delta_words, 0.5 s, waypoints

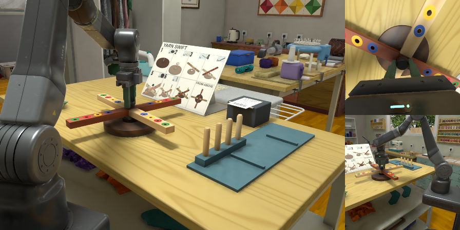R -149 322 1031, 0 100 1, 33 0 95, 33. Base. Camera 1399, 1 33 94, 100 -2 0

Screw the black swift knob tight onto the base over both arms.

R up 1 away 1 cw 22 close 3 B500500500
